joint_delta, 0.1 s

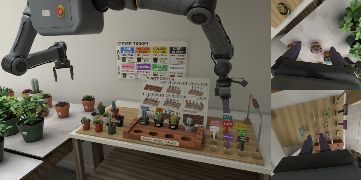R joints 51 75 -91 70 -48 -5 -13, 352 -654 174, 2 -15 -99, -99 -17 0, 26. L joints -35 6 9 138 36 -107 16, 213 346 272, 0 0 -100, -82 58 0, 94. Torso joints 711. Base. Camera -712 -786 567, 82 51 -27, 52 -85 -3

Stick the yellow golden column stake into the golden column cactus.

R496461498373512552436500
